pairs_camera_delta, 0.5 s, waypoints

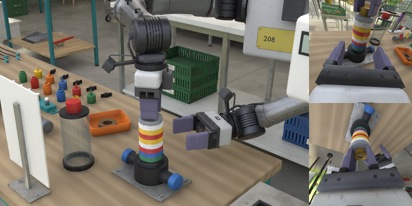R -8 15 930, 0 91 42, 17 -41 90, 29. L 72 73 986, -95 13 -30, -33 -39 86, 74. Base. Camera 582, 0 -91 -41

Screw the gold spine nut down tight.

R: position x=+0 y=+0 z=+0 rotation rx=-0.2 ry=+57.0 rz=+26.4 grip=-29 | L: position x=+1 y=+0 z=+0 rotation rx=+0.1 ry=+0.0 rz=-0.1 | base forward=+0 left=+0 turn_left=+0.0
